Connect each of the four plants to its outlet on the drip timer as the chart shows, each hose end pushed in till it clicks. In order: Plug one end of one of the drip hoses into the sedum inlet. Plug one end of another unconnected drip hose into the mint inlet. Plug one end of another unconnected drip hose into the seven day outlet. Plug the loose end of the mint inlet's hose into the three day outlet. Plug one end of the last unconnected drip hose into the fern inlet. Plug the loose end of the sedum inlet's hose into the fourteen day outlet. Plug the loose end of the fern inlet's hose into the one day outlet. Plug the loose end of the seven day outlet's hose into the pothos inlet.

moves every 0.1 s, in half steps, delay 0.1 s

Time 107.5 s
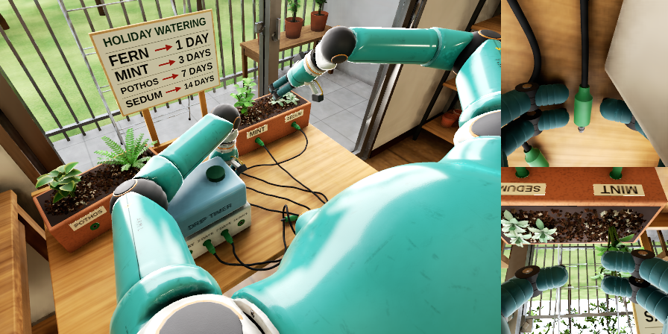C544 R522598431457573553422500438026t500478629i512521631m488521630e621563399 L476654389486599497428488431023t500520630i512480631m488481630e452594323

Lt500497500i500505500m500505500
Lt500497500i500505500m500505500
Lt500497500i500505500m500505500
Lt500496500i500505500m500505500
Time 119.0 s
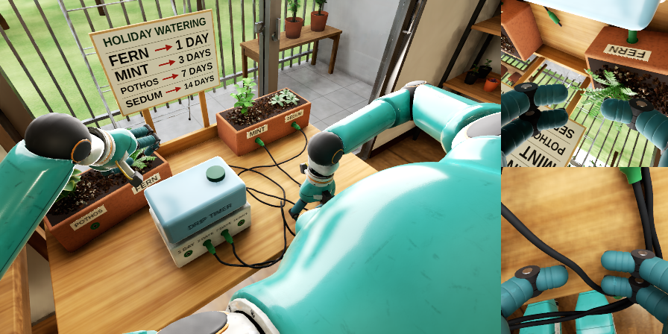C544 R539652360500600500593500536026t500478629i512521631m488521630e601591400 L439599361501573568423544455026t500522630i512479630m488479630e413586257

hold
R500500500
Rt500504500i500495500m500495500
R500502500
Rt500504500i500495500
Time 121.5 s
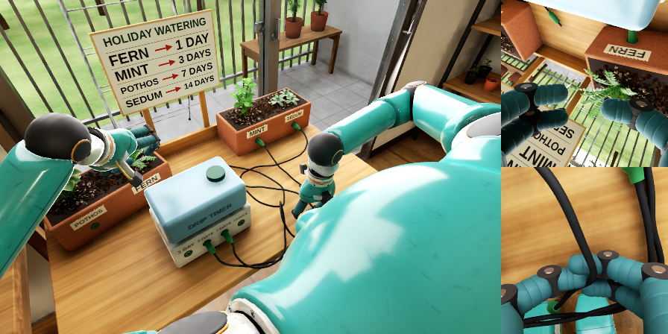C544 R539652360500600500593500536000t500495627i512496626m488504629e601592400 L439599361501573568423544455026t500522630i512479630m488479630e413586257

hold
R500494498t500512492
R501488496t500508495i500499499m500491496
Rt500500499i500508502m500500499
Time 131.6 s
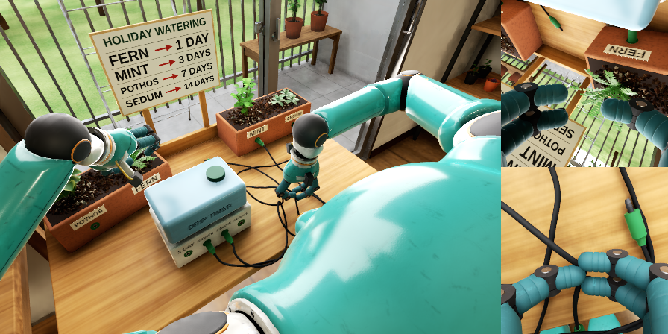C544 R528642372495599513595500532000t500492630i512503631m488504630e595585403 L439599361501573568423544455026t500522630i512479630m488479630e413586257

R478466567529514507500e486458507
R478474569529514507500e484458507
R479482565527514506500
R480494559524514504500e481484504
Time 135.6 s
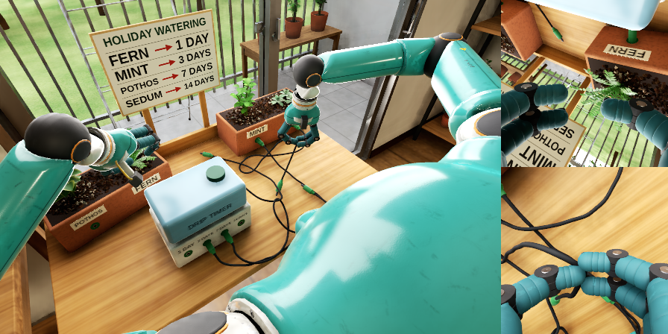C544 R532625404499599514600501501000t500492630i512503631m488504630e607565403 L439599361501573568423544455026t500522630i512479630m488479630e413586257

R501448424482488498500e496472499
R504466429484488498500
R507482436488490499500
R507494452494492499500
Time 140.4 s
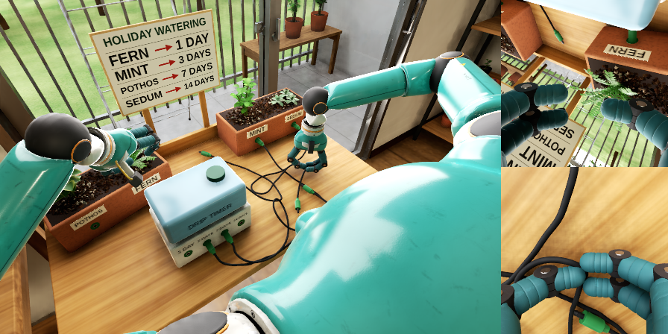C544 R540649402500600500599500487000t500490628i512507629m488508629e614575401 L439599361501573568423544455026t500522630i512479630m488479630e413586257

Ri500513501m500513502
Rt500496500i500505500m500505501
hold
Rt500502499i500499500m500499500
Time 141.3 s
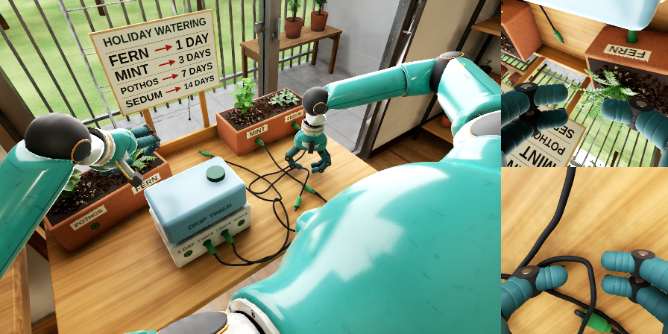C544 R540649402500600500599500487027t500477630i512521630m488522631e614575401 L439599361501573568423544455026t500522630i512479630m488479630e413586257

R500496500
R499484498
R498468489
R495454476
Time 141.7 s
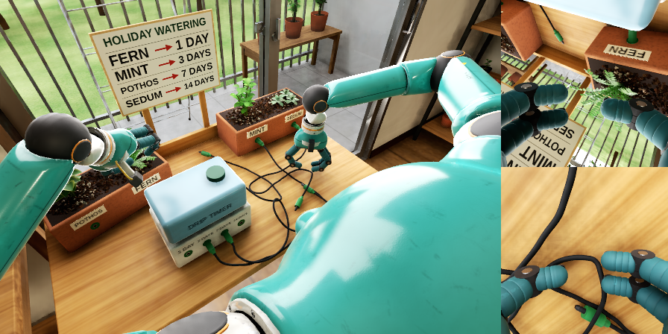C544 R540648402500600500599500487027t500478630i512521630m488522631e614574401 L439599361501573568423544455026t500522630i512479630m488479630e413586257

R493448459498498500500
R488454436494494501500
R482468418492490500500
R479488405490486500500
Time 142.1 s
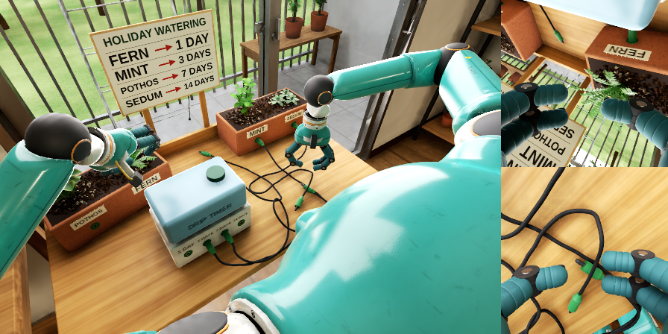C544 R539637391499600498599500490027t500478630i512521630m488521631e613570402 L439599361501573568423544455026t500522630i512479630m488479630e413586257

R481504407490486500500e463514510
R487512425494488501500
R491514451496490501500
R495508476
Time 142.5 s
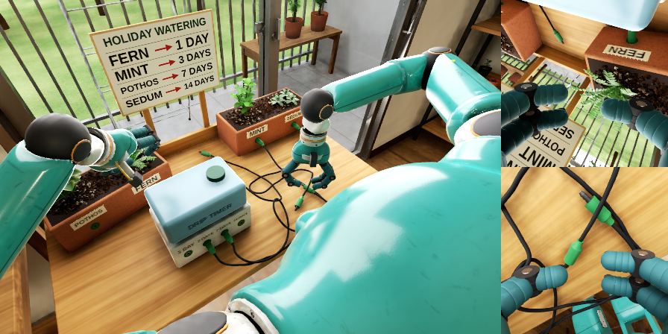C544 R535638373500600493600500499027t500478630i512521630m488521631e606573403 L439599361501573568423544454026t500522630i512479630m488479630e413586257

hold
hold
R496512501504520499500
R493526503511540496500
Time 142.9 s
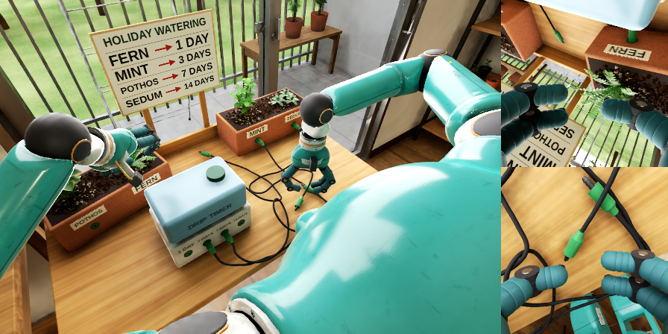C544 R535639371500600492600500499027t500478630i512521630m488522631e604574404 L439599361501573568423544455026t500522630i512479630m488479630e413586257

R493530503512546494500
R491528502511548496500
R491528502513548497500
R493530503511544496500
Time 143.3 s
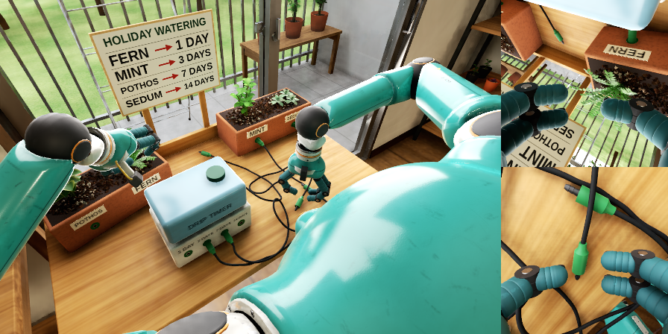C544 R533644372501600500595499469027t500478630i512521630m488521631e600579404 L439599361501573568423544454026t500522630i512479630m488479630e413586257

R496534501507526497500
R498534500502510499500
R500522500
hold
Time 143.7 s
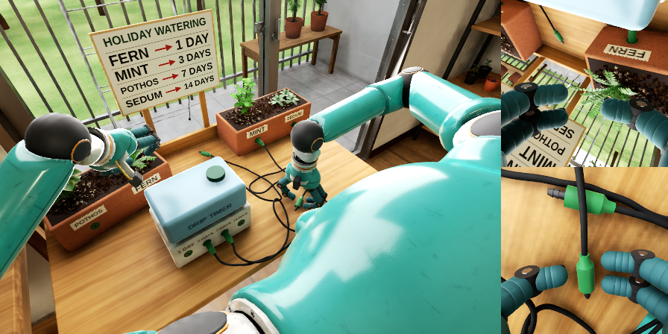C544 R532652372503600505586500449027t500478630i512521630m488521631e597584403 L439599361501573568423544455026t500522630i512479630m488479630e413586257

hold
hold
R500502498502498499500t500505500i500495500m500495500
R502504499
R500504500m500495500
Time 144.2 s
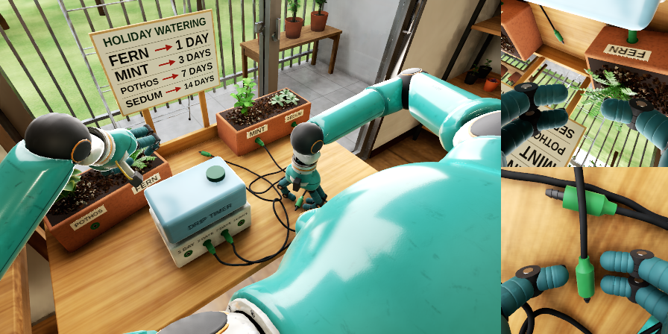C544 R532652372503600506586500450023t500480630i512519630m488520631e597585403 L439599361501573568423544455026t500522630i512479630m488479630e413586257

Rt500503500i500495500m500495500
Rt500503500i500495500m500495500
Ri500495500m500495500
Rt500504500i500495500m500495500
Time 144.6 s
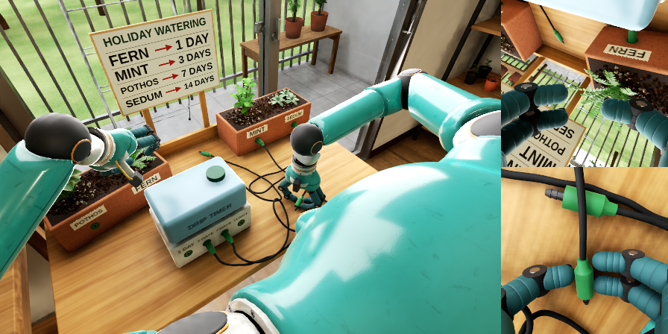C544 R532653372503600506586500450013t500484630i512514630m488514631e596585403 L439599361501573568423544455026t500522630i512479630m488479630e413586257

Rt500499500i500495501m500499500
Rt500500499i500499500m500499499
Rt500506496i500496497m500495497
Rt500513492i500492494m500490494
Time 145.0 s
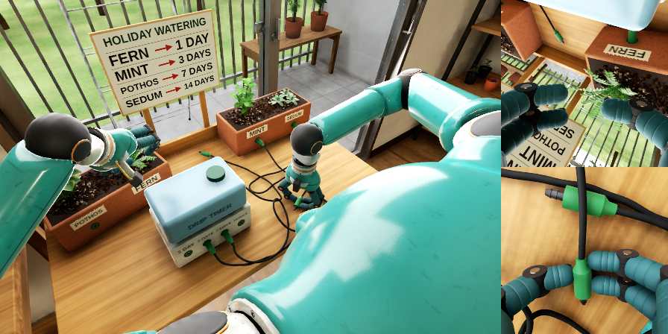C544 R532653372503600506586500450011t500483630i512511631m488512631e596585403 L439599361501573568423544455026t500522630i512479630m488479630e413586257

Rt500514491i500490493m500489494
Rt500513492i500490494m500489494
Rt500512493i500491495
Rt500512493i500491496m500487494
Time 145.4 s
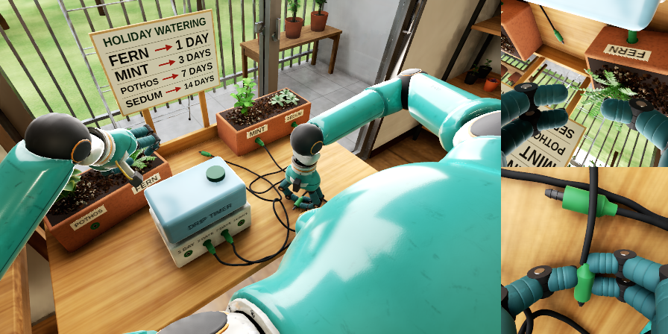C544 R532653372503600506586500450005t500488628i512508628m488511630e596585403 L439599361501573568423544455026t500522630i512479630m488479630e413586257

Rt500513492i500490495m500486493
Rt500514492
Ri500490495
hold
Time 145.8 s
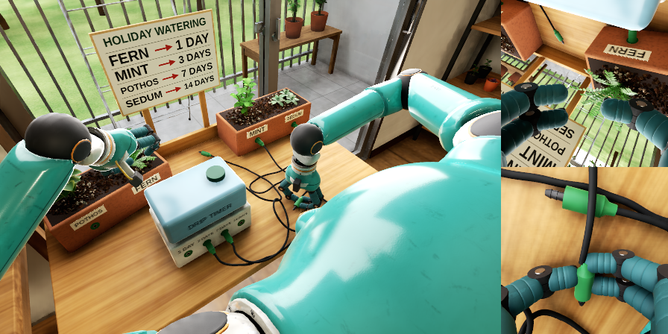C544 R532653372503600506586500450004t500488628i512507628m488511630e596585403 L439599361501573568423544455026t500522630i512479630m488479630e413586257

hold
hold
hold
Rt500515490i500490494m500485492
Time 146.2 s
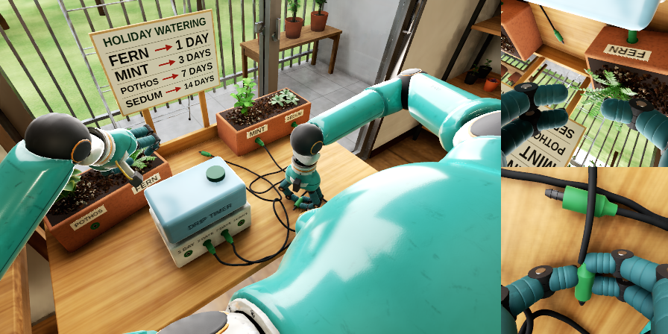C544 R532653372503600506586500450004t500488628i512506629m488511630e596585403 L439599361501573568423544455026t500522630i512479630m488479630e413586257

hold
hold
hold
hold
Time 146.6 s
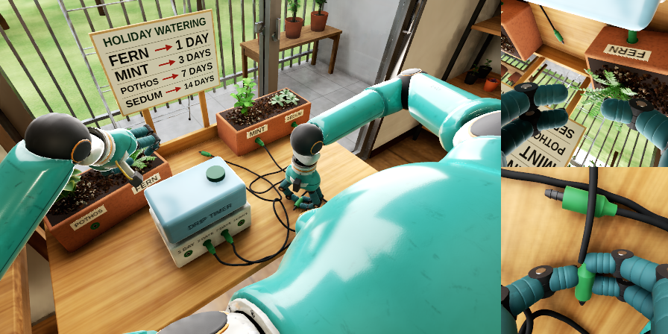C544 R532653372503600506586500450003t500488628i512506629m488511631e596585403 L439599361501573568423544455026t500522630i512479630m488479630e413586257

hold
hold
hold
hold
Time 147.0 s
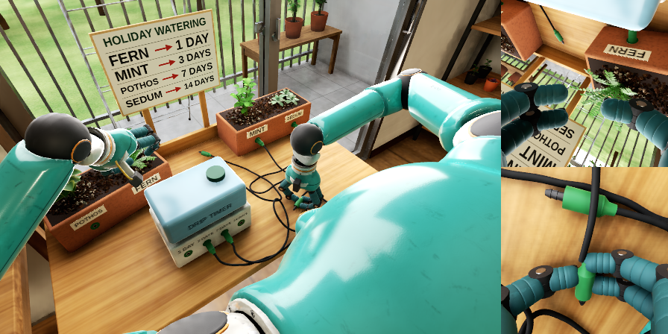C544 R532653372503600506586500450003t500488628i512506629m488511631e596585403 L439599361501573568423544455026t500522630i512479630m488479630e413586257

hold
hold
hold
hold
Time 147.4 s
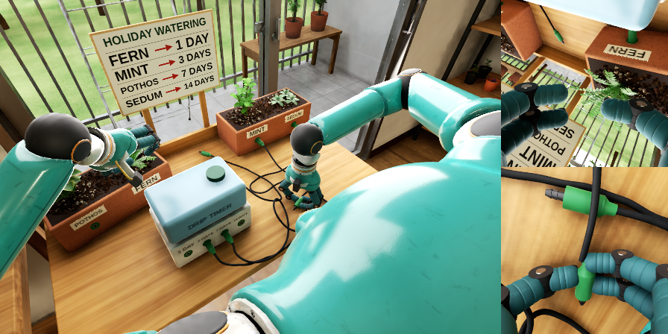C544 R532653372503600506586500450003t500488628i512506629m488511631e596585403 L439599361501573568423544455026t500522630i512479630m488479630e413586257

hold
hold
hold
hold
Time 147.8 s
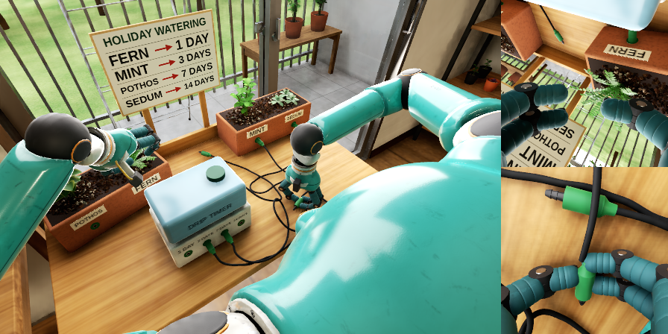C544 R532653372503600506586500450003t500488628i512506629m488511631e596585403 L439599361501573568423544455026t500522630i512479630m488479630e413586257

hold
hold
hold
hold
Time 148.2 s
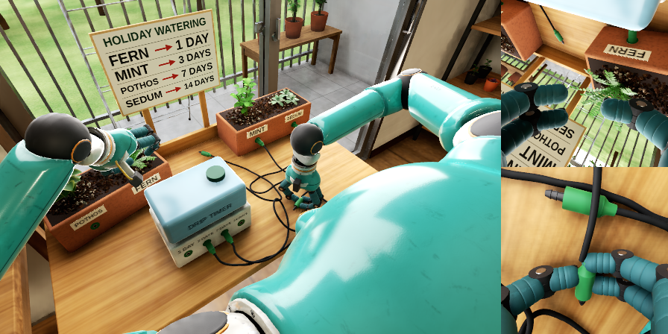C544 R532653372503600506586500450003t500488628i512506629m488511631e596585403 L439599361501573568423544455026t500522630i512479630m488479630e413586257

hold
hold
hold
hold
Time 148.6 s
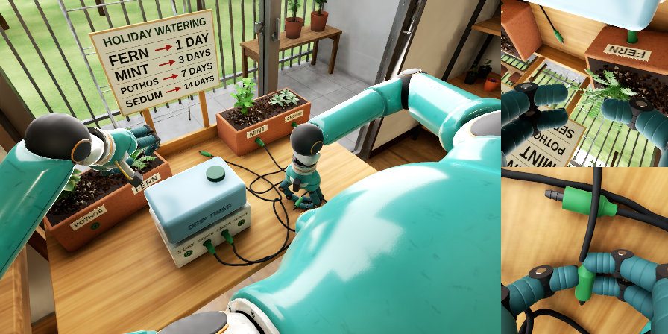C544 R532653372503600506586500450003t500488628i512506629m488511631e596585403 L439599361501573568423544455026t500522630i512479630m488479630e413586257

hold
hold
hold
hold
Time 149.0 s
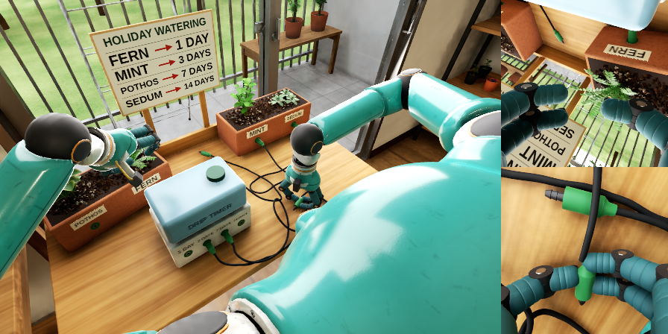C544 R532653372503600506586500450003t500489628i512506629m488511631e596585403 L439599361501573568423544455026t500522630i512479630m488479630e413586257

hold
hold
hold
hold
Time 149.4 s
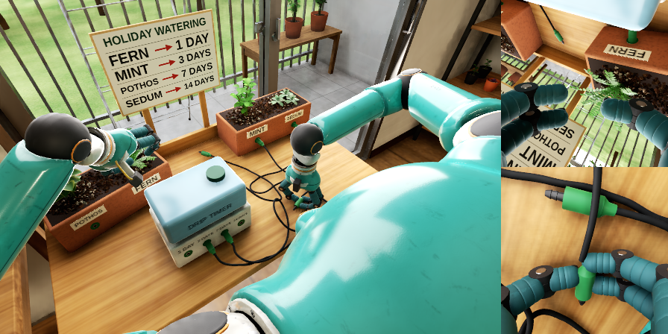C544 R532653372503600506586500450003t500489628i512506629m488512631e596585403 L439599361501573568423544455026t500522630i512479630m488479630e413586257

hold
R500476500
R499452504498504500500
R493434513492528500500
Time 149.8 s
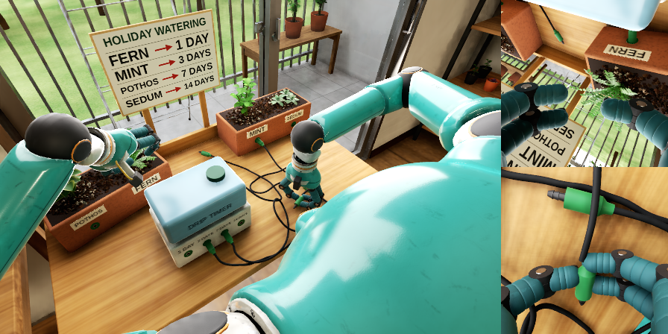C544 R532649372503600506586500450003t500489628i512506629m488512631e597584403 L439599361501573568423544455026t500522630i512479630m488479630e413586257

R486426523486552499500
R479428528480574499500
R476434523478586499500
R476438507477590501500
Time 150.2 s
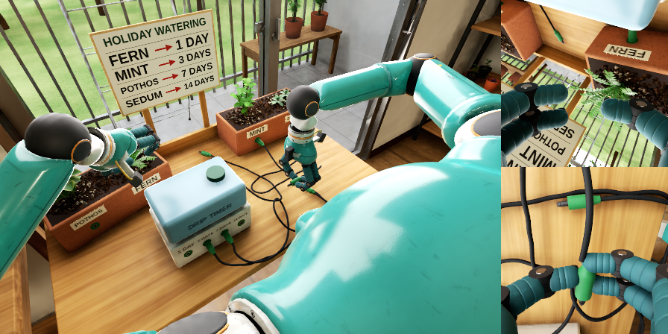C544 R529634377502600492557492418003t500489628i512506629m488512631e599576404 L439599361501573568423544455026t500522630i512479630m488479630e413586257

R476438488481590502500e512474501
R478444462483586504500e516474500
R481454442482582508500
R474476426481574510500
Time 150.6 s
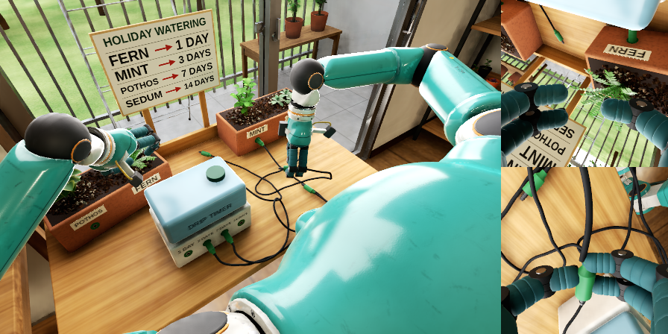C544 R525623373492598481504481402003t500489628i512506629m488512631e602571404 L439599361501573568423544455026t500522630i512479630m488479630e413586257

R466500416483566510500 L504502501500502502500
R456524418485556511500 L516506500502514511500
R448546422487546511500 L535512500503530523500
R445560428487540511500 L552518498503540531500
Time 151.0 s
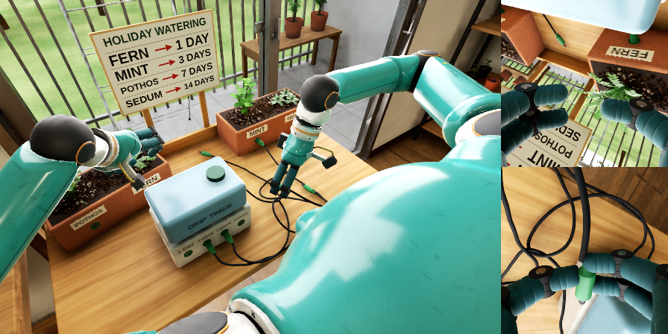C544 R516623354471593478456466417003t500489628i512506629m488512631e599575404 L442600361502573569417540461026t500522630i512479630m488479630e413586257

R445566436489536512500 L564522497504546534500
R447568446489530512500 L567526495504552536500
R451568456491526510500 L563526494505554538500
R460558470494520509500 L550524495507548532500
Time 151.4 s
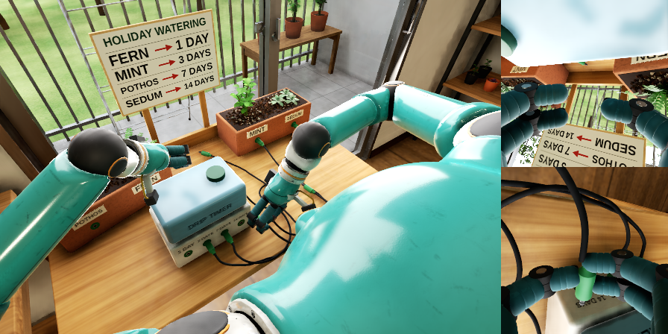C544 R504637340458588478441455433003t500489628i512506629m488512631e587591401 L455605360508572569401516495026t500522630i512479630m488479630e414587260

R469546484495512505500 L538520497507538524500
R483526494498506501500 L521512497503522513500
L506506499501508504500
hold
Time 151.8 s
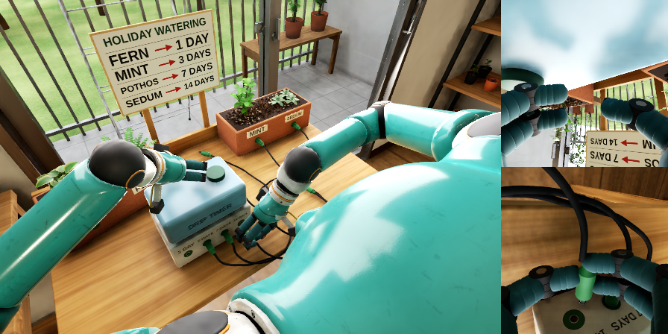C544 R498645336453586479437451439003t500489628i512506629m488512631e583602396 L462608359513572568402500519026t500522630i512479630m488479630e414588261

R501502502
hold
hold
hold
L498498500
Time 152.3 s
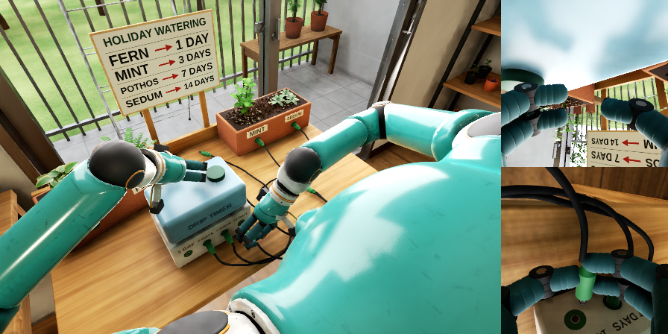C544 R498645337453586479437451439003t500489628i512506629m488512631e583602396 L462608359513572569402500519026t500522630i512479630m488479630e414588260

hold
hold
hold
hold
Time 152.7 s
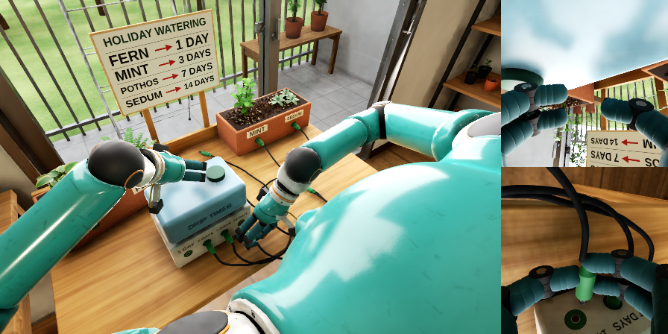C544 R498645337453586479437451439003t500489628i512506629m488512631e583602396 L462608359513572569402500519026t500522630i512479630m488479630e414588260

hold
hold
hold
hold
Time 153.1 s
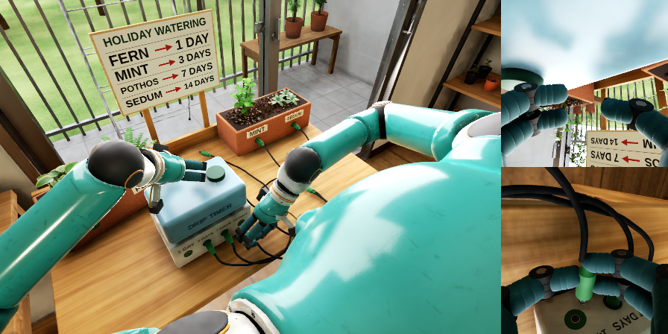C544 R498645337453586479437451439003t500489628i512506629m488512631e583602396 L462608359513572569402500519026t500522630i512479630m488479630e414588260

hold
hold
hold
hold
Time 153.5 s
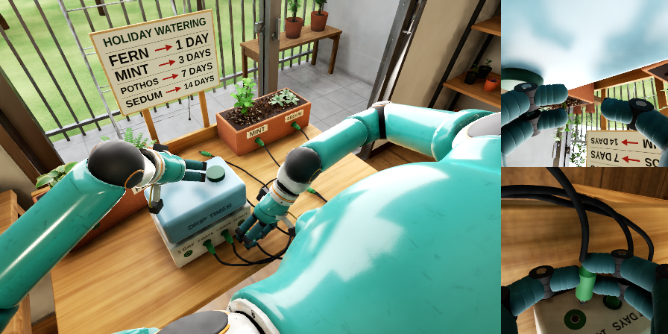C544 R498645337453586479437451439003t500489627i512506629m488512631e583602396 L462608359513572569402500519026t500522630i512479630m488479630e414588260

hold
hold
hold
hold
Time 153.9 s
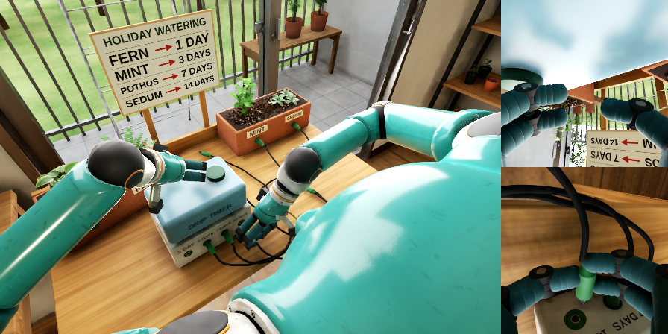C544 R498645337453586479437451439003t500489627i512506629m488512631e583602396 L462608359513572569402500519026t500522630i512479630m488479630e414588260

hold
hold
hold
hold
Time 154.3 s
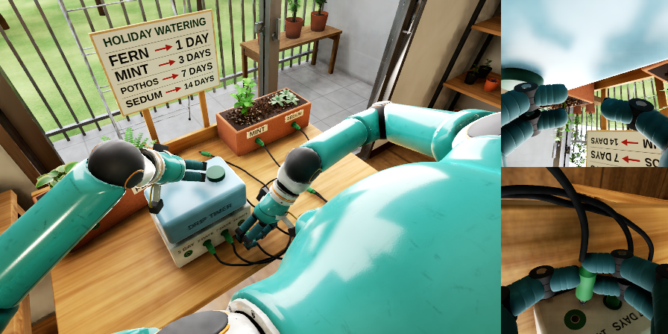C544 R498645337453586479437451439003t500489627i512506629m488512631e583602396 L462608359513572569402500519026t500522630i512479630m488479630e414588260

hold
hold
hold
hold
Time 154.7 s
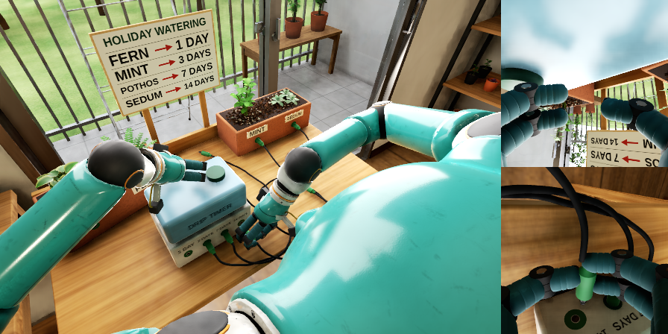C544 R498645337453586479437451439003t500489627i512506629m488512631e583602396 L462608359513572569402500519026t500522630i512479630m488479630e414588260

hold
hold
hold
hold
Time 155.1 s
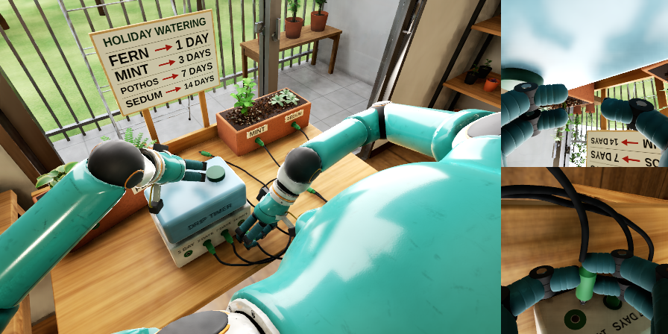C544 R498645337453586479437451439003t500489627i512506629m488512631e583602396 L462608359513572569402500519026t500522630i512479630m488479630e414588260

hold
hold
hold
hold
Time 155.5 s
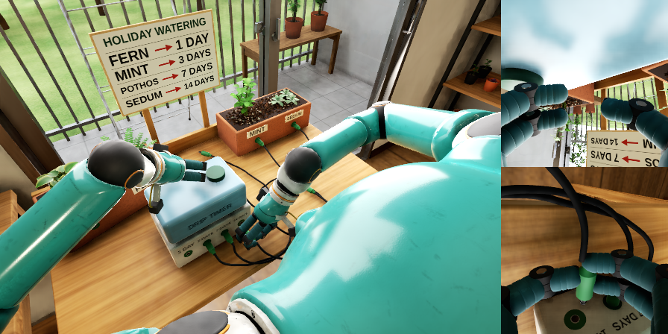C544 R498645337453586479437451439003t500489627i512506629m488512632e583602396 L462608359513572569402500519026t500522630i512479630m488479630e414588260

hold
hold
hold
hold
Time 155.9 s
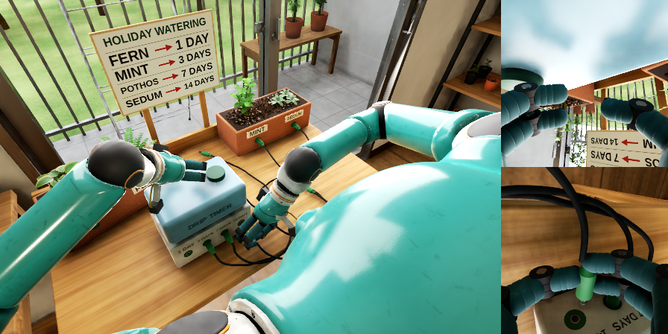C544 R498645337453586479437451439003t500489627i512506629m488512632e583602396 L462608359513572569402500519026t500522630i512479630m488479630e414588260

hold
hold
hold
hold
